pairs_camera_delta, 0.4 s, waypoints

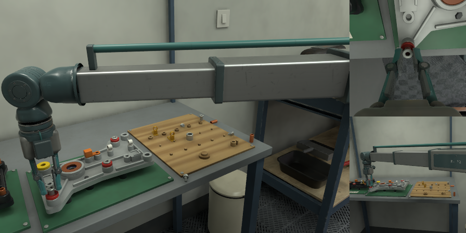R -281 153 625, 2 93 37, 84 -22 50, 18. Base. Camera 464, -1 -92 -38

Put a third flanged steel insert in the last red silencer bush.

position x=+0 y=+9 z=+4 rotation rx=+0.0 ry=+0.0 rz=-0.1 grip=+12 | base forward=+0 left=+0 turn_left=+0.0
